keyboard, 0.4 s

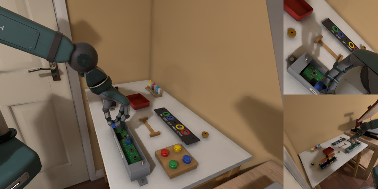R -94 313 443, -19 98 -8, 90 21 39, 6, tips 15 35 124, 24 57 125, 6 56 125. Base. Camera 1263, 0 43 90, 100 0 0

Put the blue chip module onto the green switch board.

> d12 f14 w3 e1 x6 thumb 0 -6 2 index 0 1 0 middle 1 2 2
